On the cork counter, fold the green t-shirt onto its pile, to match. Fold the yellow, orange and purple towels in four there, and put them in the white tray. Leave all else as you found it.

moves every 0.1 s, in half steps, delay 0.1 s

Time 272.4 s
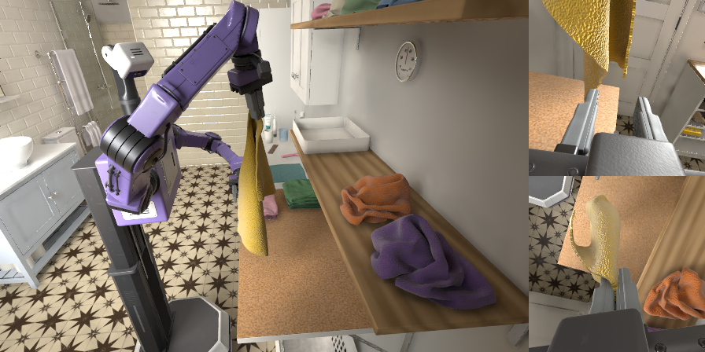C528 R493549427513597519579478558006e434545374 L471637462515513402401500485040e423624590

L476500452
L501506435497490500500
L520510420
L524510413
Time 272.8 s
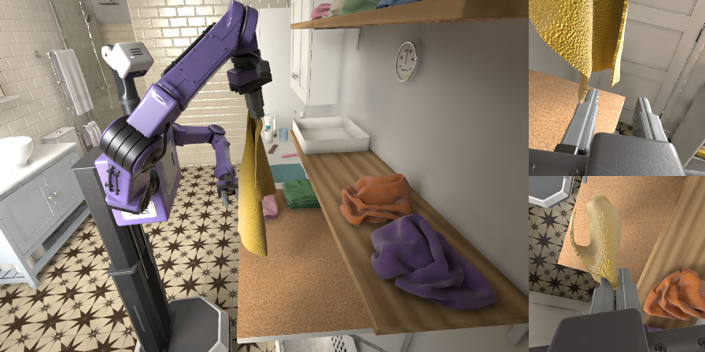C528 R493549428513597519579478558006e434545374 L467637454526510404404500473040e432615587

L524508413
L524508416
L519508429
L517506444
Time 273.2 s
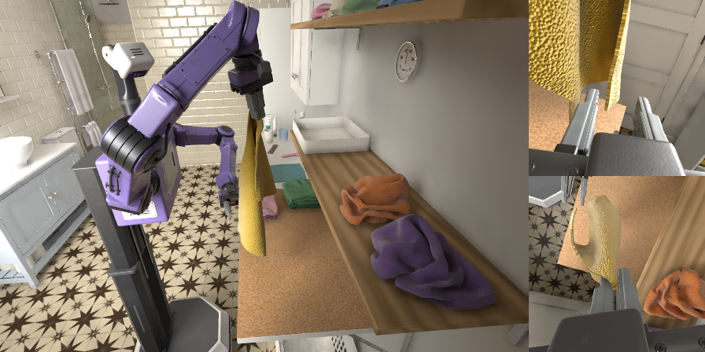C528 R493549427513597519579478558006e434545374 L471639437527510404404499473040e446614569

L510502467
hold
hold
hold
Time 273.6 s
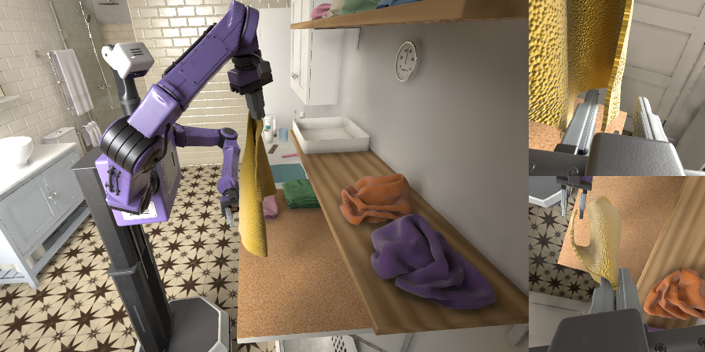C528 R493549427513597519579478558006e434545374 L473640431527510404404500473040e449613565

hold
L500500500
hold
hold
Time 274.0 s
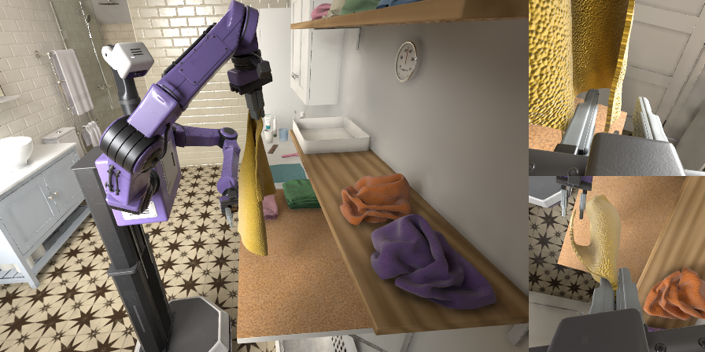C528 R493549427513597519579478558006e434545374 L473640432527510404404500473040e449613565

hold
hold
hold
hold
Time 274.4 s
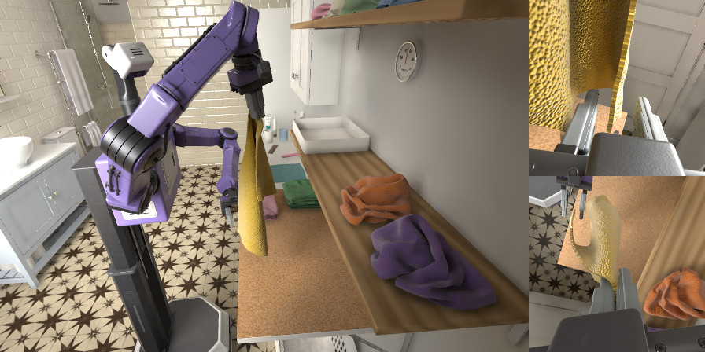C528 R493549427513597519579478558006e434545374 L473640432527510404404500473040e449613565

hold
hold
hold
hold
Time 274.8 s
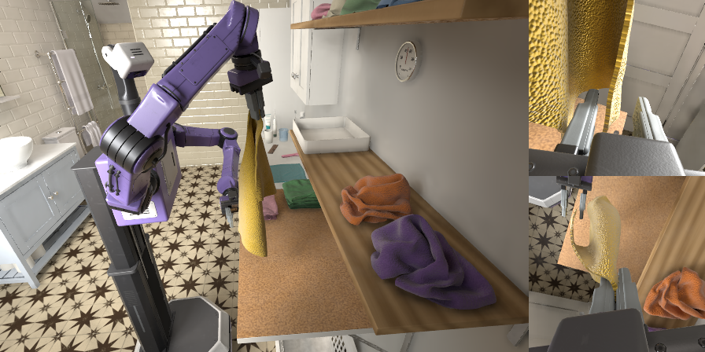C528 R493549427513597519579478558006e434545374 L473640432527510404404500473040e449613565

hold
hold
hold
L500500500500500500492
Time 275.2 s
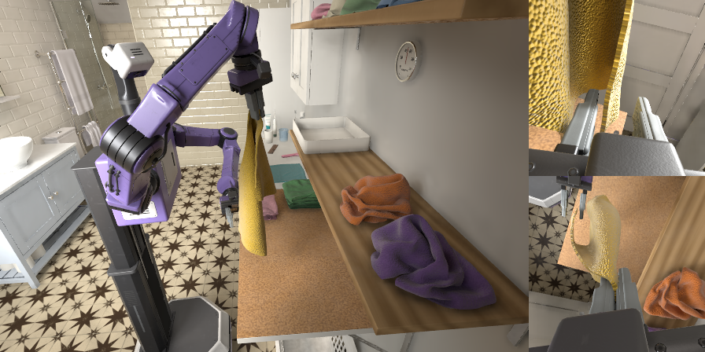C528 R493549427513597519579478558006e434545374 L473640432527510404404500473040e449613565

hold
L500500500500500500492
hold
L500500500500500500492
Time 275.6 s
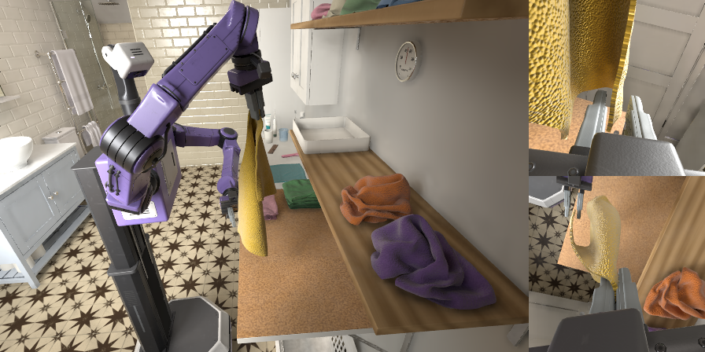C528 R493549427513597519579478558006e434545374 L473640432527510404404500473024e449613565

hold
L500500500500500500493
hold
L500500500500500500497
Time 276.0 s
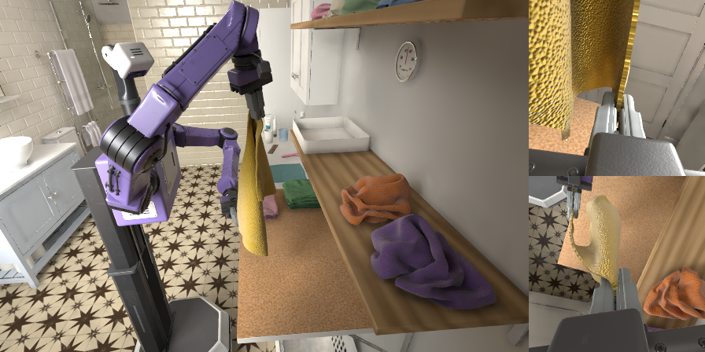C528 R493549427513597519579478558006e434545374 L473640432527510404404500473007e449613565

hold
L499500501500500500497
hold
hold
L500498500
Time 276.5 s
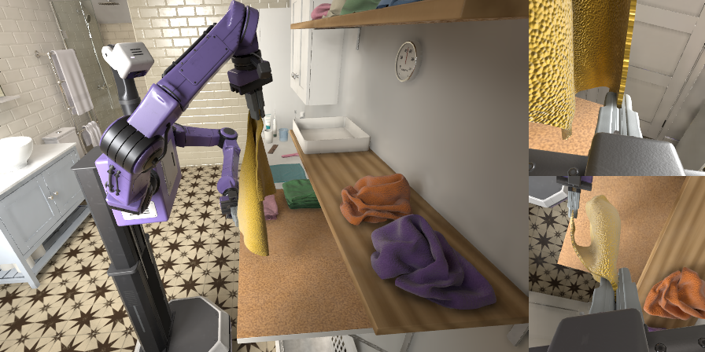C528 R493549427513597519579478558006e434545374 L473640432527510404404499473003e449613565

hold
hold
hold
hold
hold
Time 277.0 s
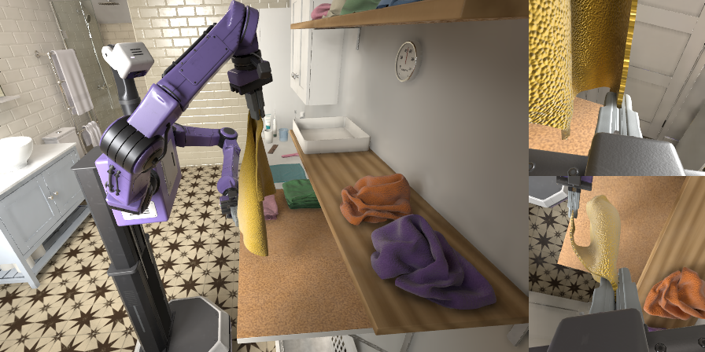C528 R493549427513597519579478558006e434545374 L473640432527510404404499473003e449613565

hold
R499508496500502500500 L498508515506500500500
R498518489500506500500 L496514531513500499500
R497530481500508500500e499524469 L494520551521500500500
R494538476500510500500e499530463 L494524562525502501500
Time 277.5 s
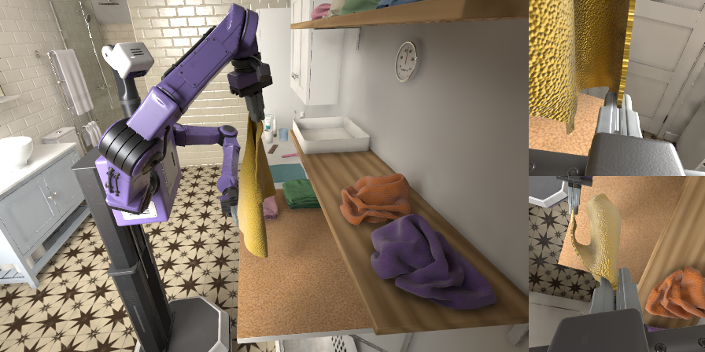C528 R493551426513597519580478556006e434547371 L473642436527516405404501473003e449608568

R494542473499512501500 L493524570530502503500e490394531
R495544470499512501500 L495520572531502502500e488380519
R494544473499512501500 L498514572531502502500e484372509
R493546471499512501500 L499510571531502502500e477378504
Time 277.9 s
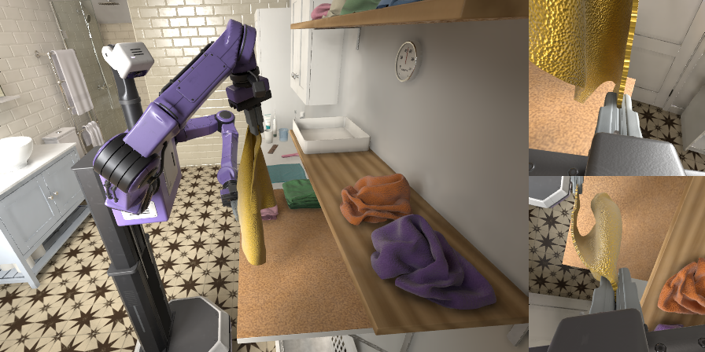C528 R492558421514597518584479551006e433551366 L472645447526531408404504474003e447594572

R493546471499512501500 L498506569532500503500
R495544470499512501500 L498502566531500502500
R494544473500512500500 L499498565531502502500
R494544473500512500500 L502496562533502500500
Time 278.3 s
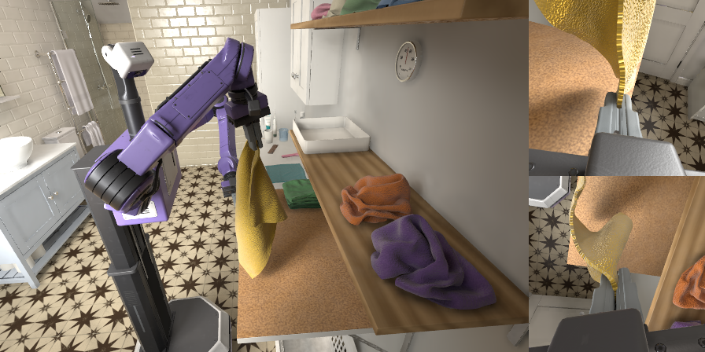C528 R491568416515598516588479544006e431558358 L471646461525549416403508476003e440571573

R494544473499512501500 L504490561534502502500
R496544471499512501500 L503486557534502502500
R496544471499512501500 L504482553531502502500
R494544473499514501500 L504480550531502502500e453434483
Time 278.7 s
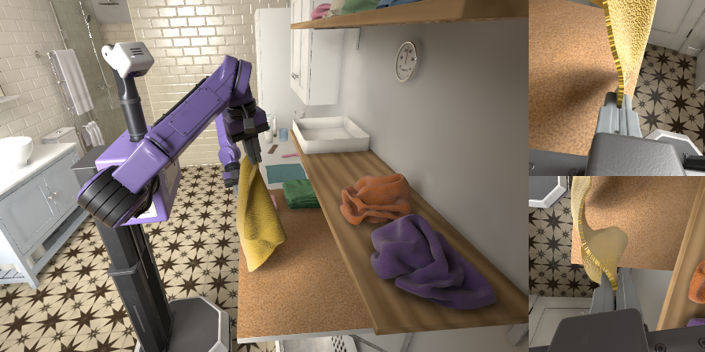C528 R491576411516598514591480537006e428564353 L472644471523565427403511479003e432556571

R494544473499514501500 L506476548531500502500e453442483
R494544473499512501500 L506472546532500503500
R494544473499512501500 L509468543533500500500
R493546471499512501500 L509464537533502500500
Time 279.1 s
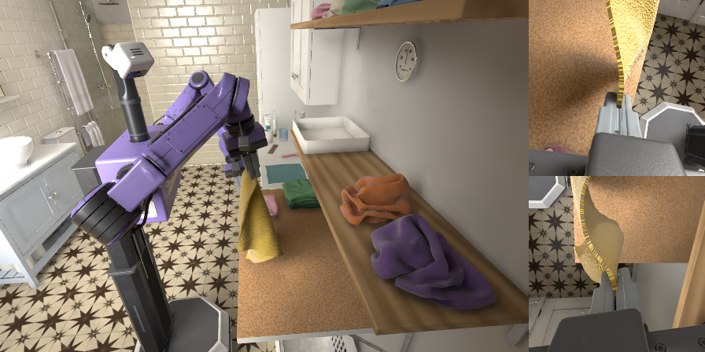C528 R490583406516598512593480531006e427569350 L472640479522576439403513481003e426548569

R493546471499512501500 L511460533533502500500
R496544471500512500500 L511458530532502503500
R496544471500512500500 L513456526532502503500
R494544473499512501500 L513454523531502502500e481478476
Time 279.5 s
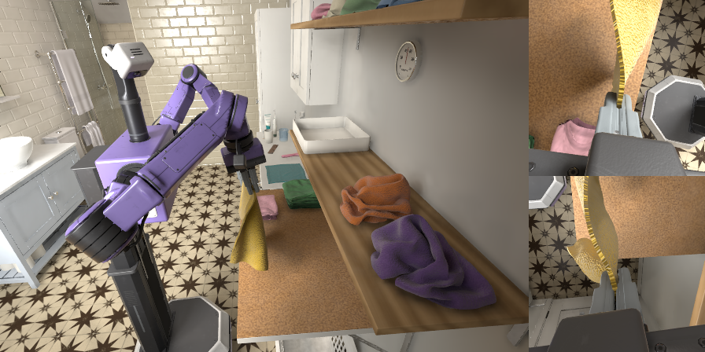C528 R489592400517598511595481523006e423577346 L474632485521587456402515485003e418539564

R494544473499512501500 L513452518531502502500e484480474
R494544473499512501500 L513450515531502502500e488480468
R494546473499514501500 L514446509531502502500e492480461
R496546471499514501500 L515444502531502502500e499484463
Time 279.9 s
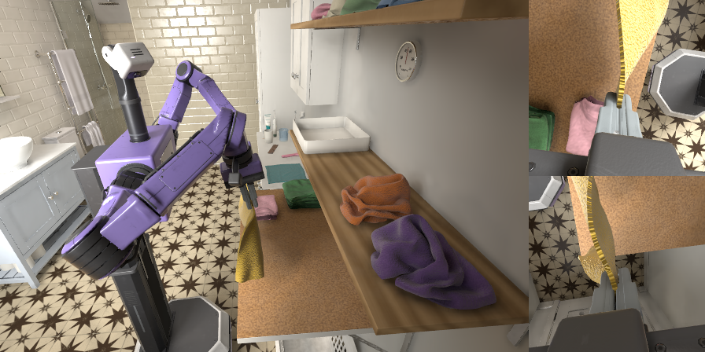C528 R488600396517598508597482516006e421585343 L477623488519594473402517489003e415536559

R496546471499512501500 L517444498531502502500e502486458
R494544473499512501500 L516444494530502500500e505488455
R496538477499510501500 L515450492525502501500e508492461
R495528483500508500500 L510460491520500501500e507494466
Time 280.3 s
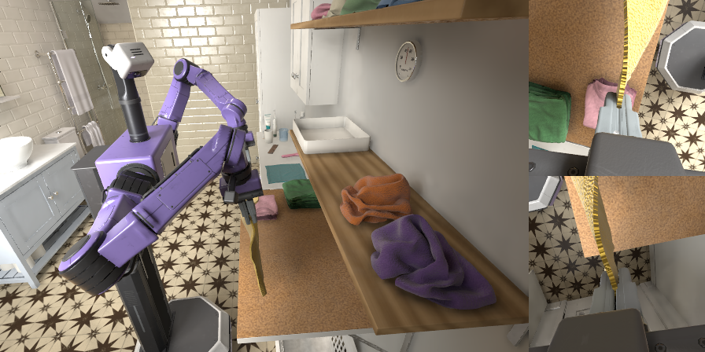C528 R487608391517598506598482509006e418592342 L480613487518598490402518493003e416534552

R498516491 L506476495511500501500
hold
R500500500499502501500
hold
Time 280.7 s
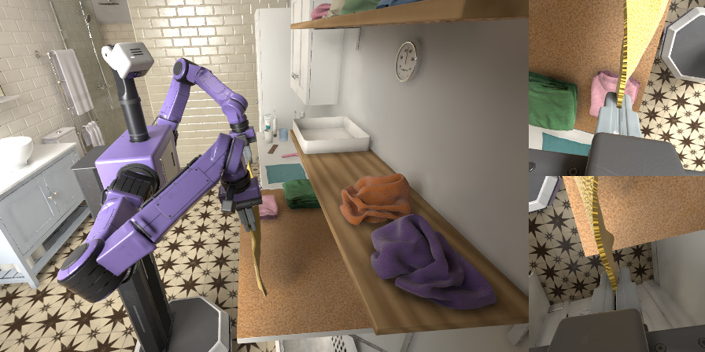C528 R487610389517598506598482507006e417594341 L481610486518598495402517494003e417533549

hold
hold
hold
hold
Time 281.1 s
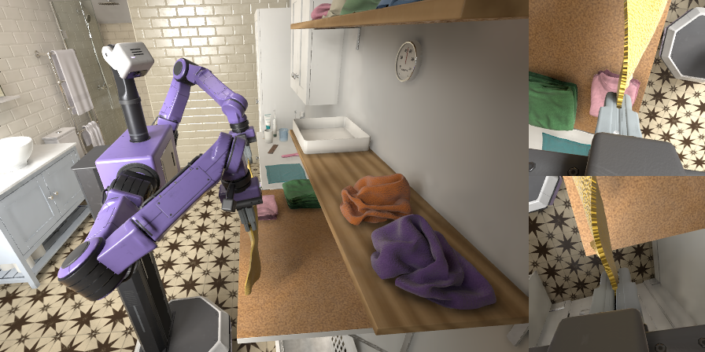C528 R487610389517598506598483506006e417594341 L481610486518598495402517494003e417533549

R499500501
hold
hold
hold
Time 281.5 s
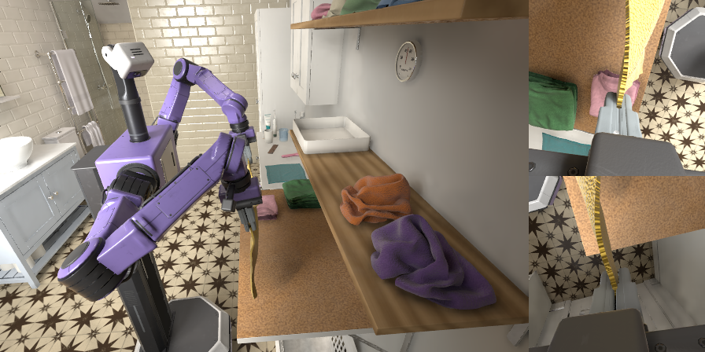C528 R487610389517598506598483506006e417594341 L480610487518598495402517494003e417533549

R500500500501500499500
hold
hold
hold
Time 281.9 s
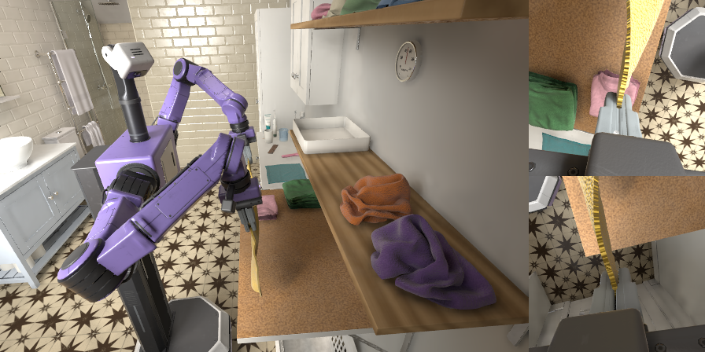C528 R487610389517598506598482506006e417594341 L480610486518598495402517494003e417533549

hold
hold
hold
hold
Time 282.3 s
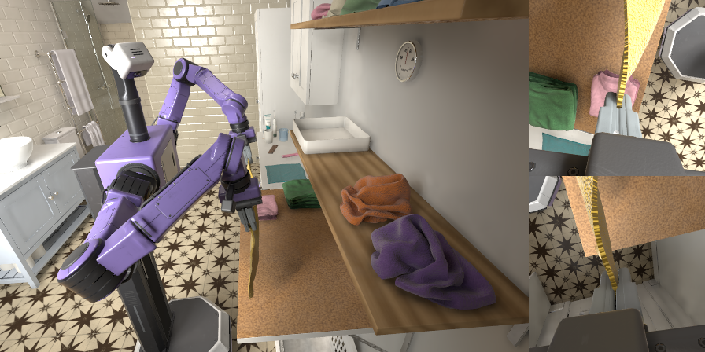C528 R487610389517598506598482506006e417594341 L481610486518598495402517494003e417533549

hold
hold
hold
hold
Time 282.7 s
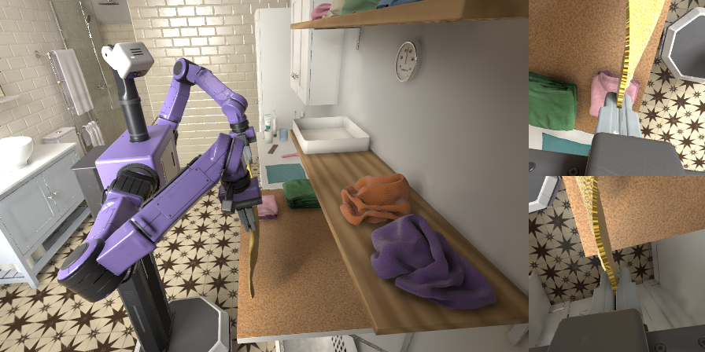C528 R487610389517598506598482506006e417594341 L480610486518598495402517494003e417533549

hold
hold
hold
hold
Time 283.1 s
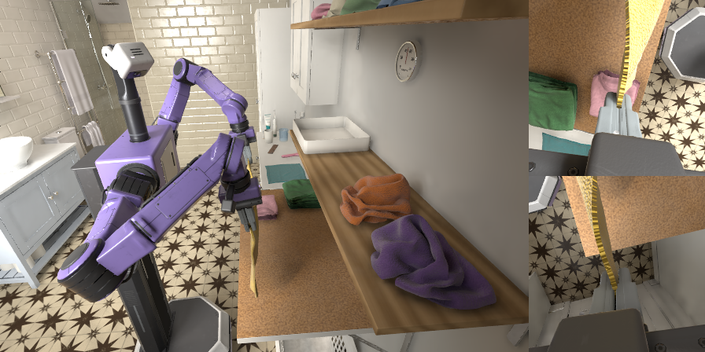C528 R487610389517598506598482506006e417594341 L480610486518598495402517494003e417533549

hold
hold
hold
hold
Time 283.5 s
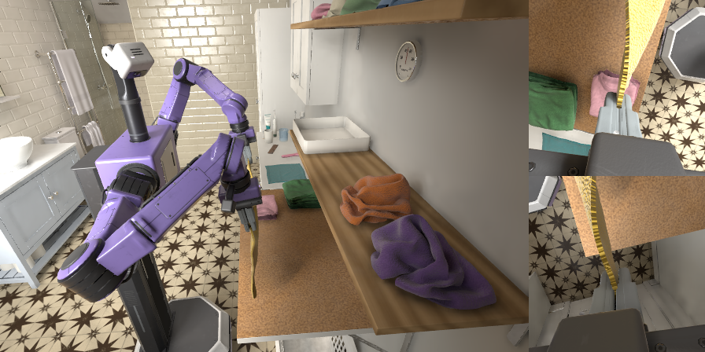C528 R487610389517598506598482506006e417594341 L480610486518598495402517494003e417533549

hold
hold
hold
hold
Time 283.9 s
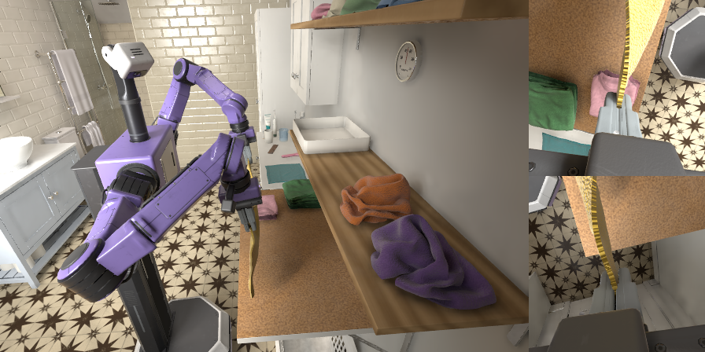C528 R487610389517598506598482506006e417594341 L480610486518598495402517494003e417533549

hold
hold
hold
hold
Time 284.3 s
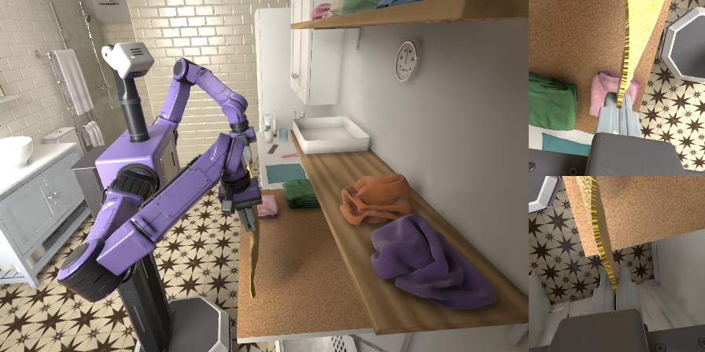C528 R487610389517598506598482506006e417594341 L480610486518598495402517494003e417533549

hold
hold
hold
hold
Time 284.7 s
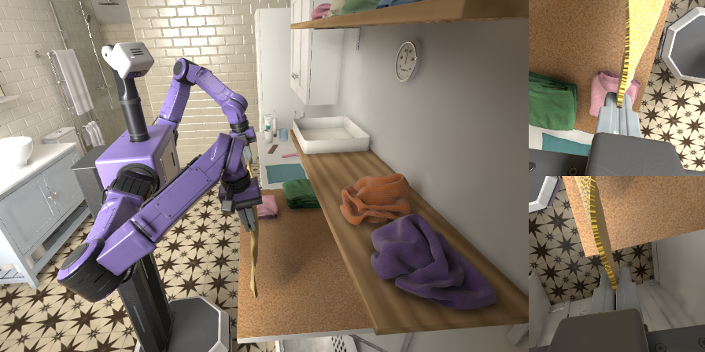C528 R487610389517598506598482506006e417594341 L480610486518598495402517494003e417533549

hold
hold
hold
hold
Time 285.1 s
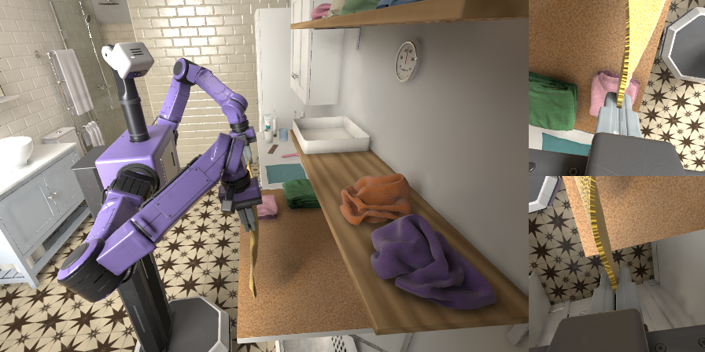C528 R487610389517598506598482506006e417594341 L480610486518598495402517494003e417533549

hold
hold
hold
hold
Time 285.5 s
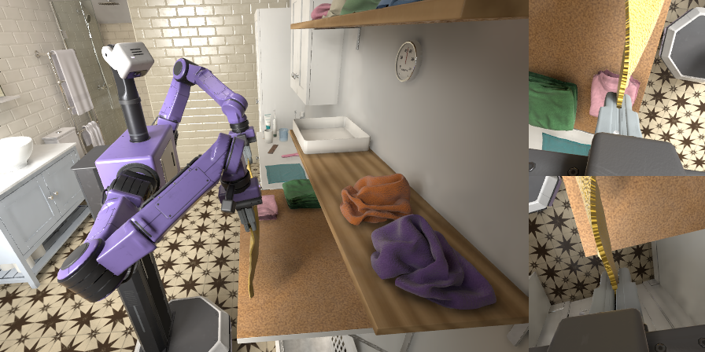C528 R487610389517598506598482506006e417594341 L480610486518598495402517494003e417533549

hold
hold
hold
hold
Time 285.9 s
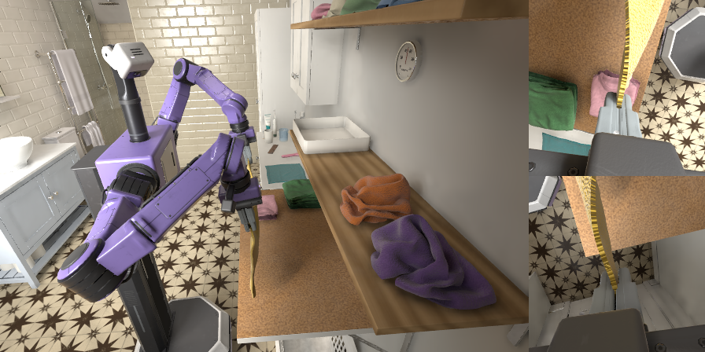C528 R487610389517598506598482506006e417594341 L480610486518598495402517494003e417533549

hold
hold
hold
Le512508511
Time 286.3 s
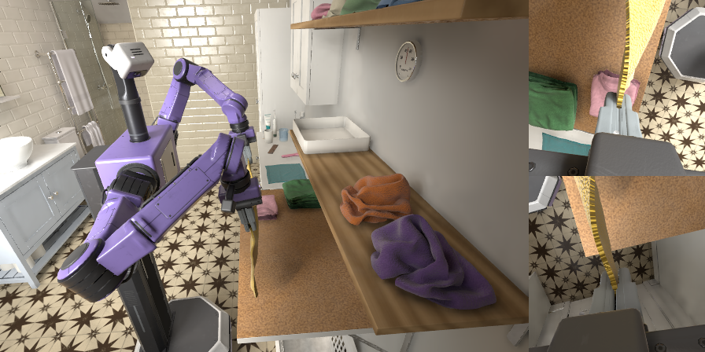C528 R487610389517598506598482506006e417594341 L480610486518598495402517494003e417533549

Le534528534
Le555550555
R501500501500500500504 Le565566563
R501498501 Le568574557
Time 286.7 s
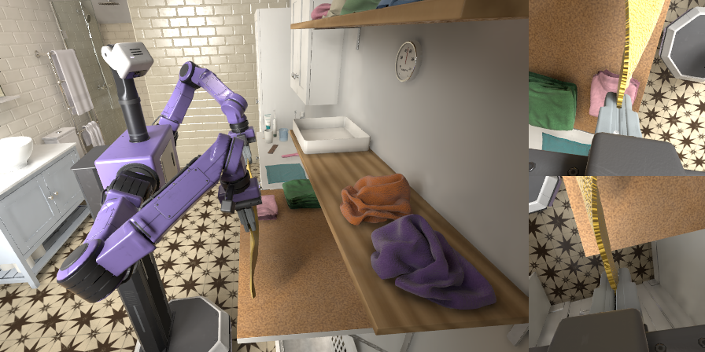C528 R487610389517598506598482506006e417594341 L480610486518598495402517494003e421537554

Le565578549
Le563582540
Le559586530
Le555588523
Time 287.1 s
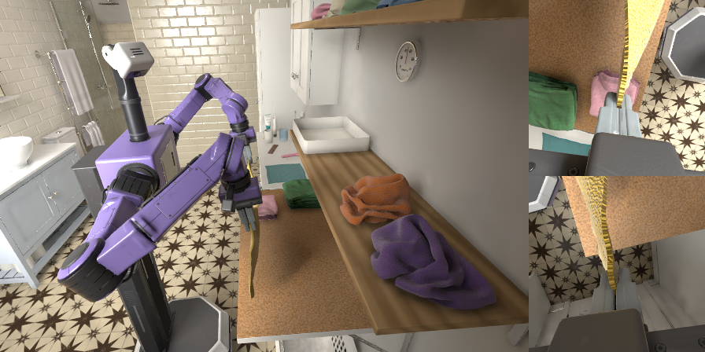C528 R487610389517598506598482506006e417594341 L480610486518598495402517494003e433551564

Le552590515
Le548590508
Le544590501
R497502500 L499504501503500500500e539586495
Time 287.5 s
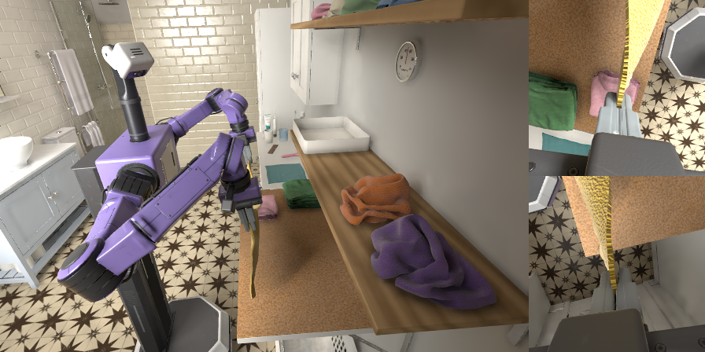C528 R487610389517598506598482506006e417594341 L481610487518598495402517494003e444571568

R492516500499500501500 L493518501e526562493
R486532499497500500500 L486534502506500500500e514540498
R478554496494502500500 L476556503507500499500
R471570494493502498500 L470570503508500500500
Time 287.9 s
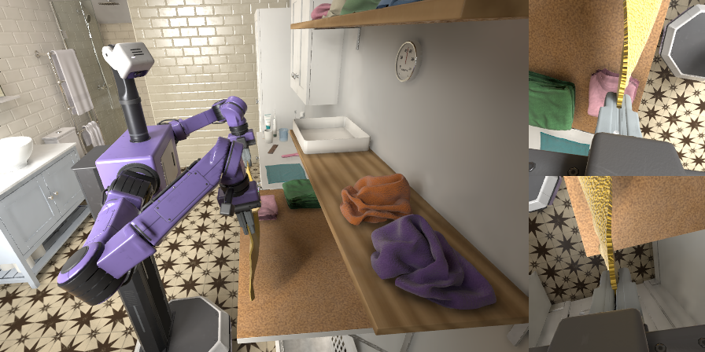C528 R486614389517598505598482506006e416596341 L479614487518598497402517494003e447579567

R476582494493502498500 L476580503507500499500
R489584497494500497500 L489582502506500497500
R508584500497500494500 L508584503503500492500
R524582503499500490500 L524584503502500490500
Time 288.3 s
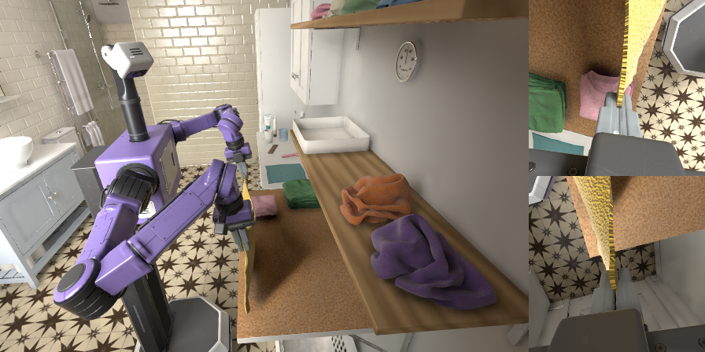C528 R482628388519598501598481506006e411606341 L476628487519598501402519494003e448585568

R541572504501500486500 L541576504501500486500
R554564503501500483500 L552566504499500484500
R562558503501500483500 L561558505501500483500
R565556503502500482500e510486499 L563556505501500483500
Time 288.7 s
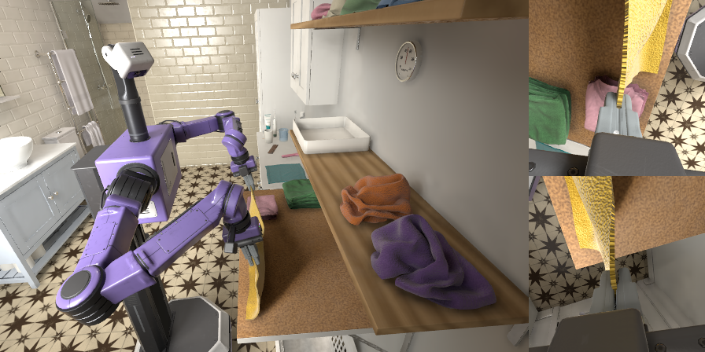C528 R489641389526597502596474506006e409612342 L483641488526596502404526494003e449592568

R568554504501500480500e513474496 L568552504501500480500
R569550502501500480500 L569552505501500480500
R571546504501500480500 L572546505501500480500
R572542505501500480500 L572546505501500480500
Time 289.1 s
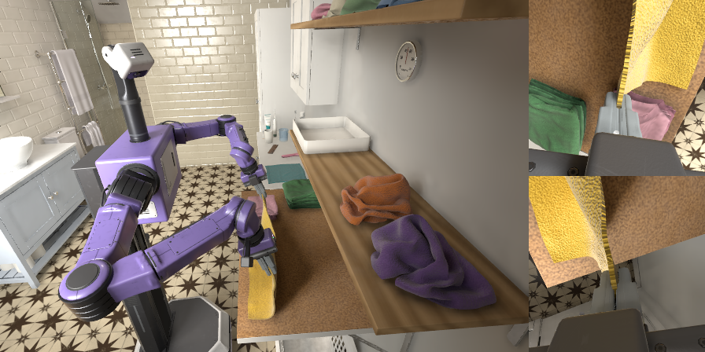C528 R503652389537593502593463506006e413605341 L496652489537593503407537494003e450599567

R573544504501500480500 L575544505501502480500
R573544504501500480500 L575544505500502482500
R576542504502500482500 L576542504500500482500
R576540504502500482500e569418529 L575542505501500483500
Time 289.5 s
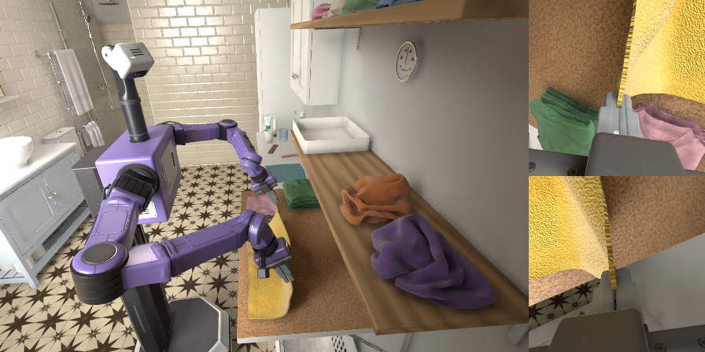C528 R514659390546589502589454506006e420596342 L508659489545589503411545495003e451602565

R579538504502500485500e579428540 L578540506501500483500
R581538503501500486500 L580538506501500486500
R583536506501500486500 L583538506501500486500
R582536507502500487500 L580536506499500487500
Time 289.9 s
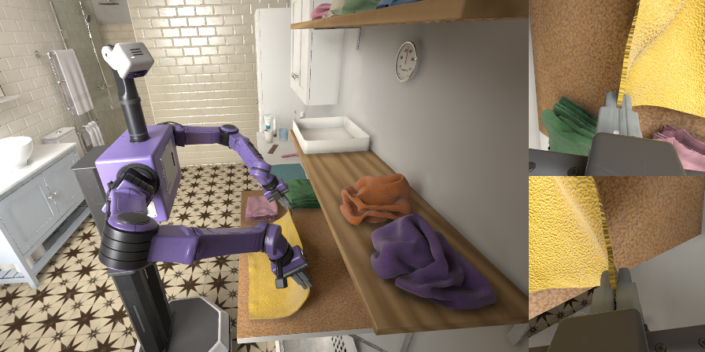C528 R530668391554584503584446505006e437582351 L523668490553584504416554495003e452609560

R569530508502498487500 L569532505501500489500e501536472
R554524506 L554524503499500490500
R532512503502500493500 L532512503
R515502502
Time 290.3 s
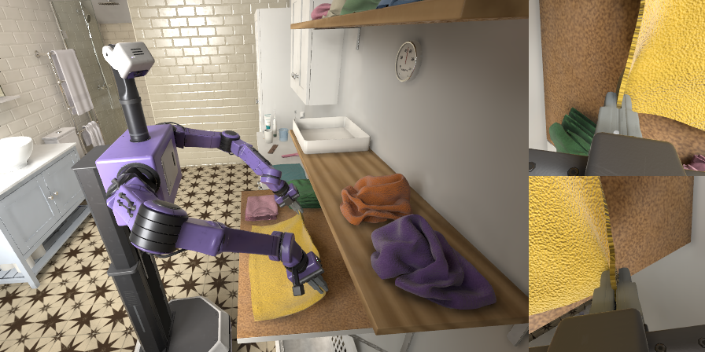C528 R539673392558582504581442506006e445581356 L533673491557582504418558495003e452614556

hold
hold
hold
hold
hold
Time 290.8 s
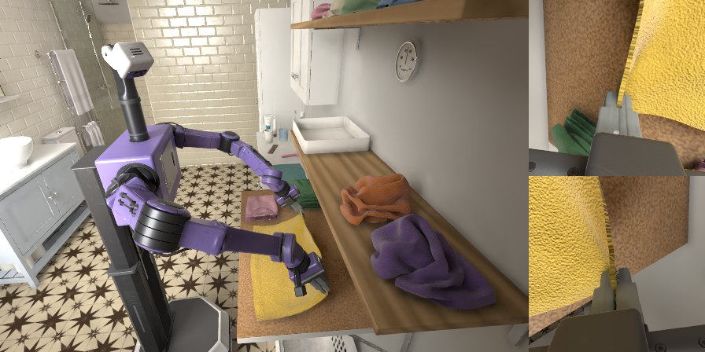C528 R540673392559581504581441505006e446582357 L534673491558581504419558495003e452614555

R501498499
hold
hold
hold
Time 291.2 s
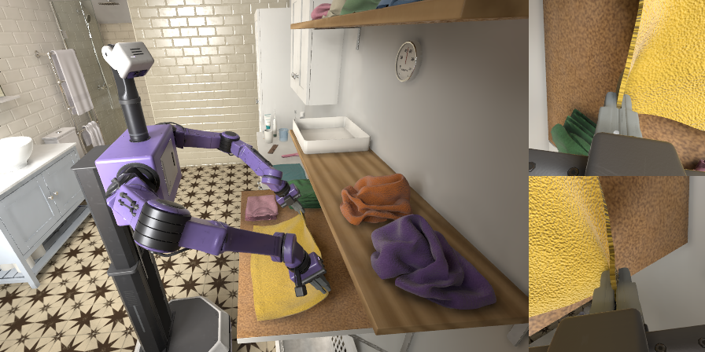C528 R541673392559581504581441505006e446582357 L534673491558581504419558495003e452614555

R486494499 L486494499500500497500
R470488497499500499500 L472488499
R449480494 L450478499499500496500
R435476494e432524451 L436474498
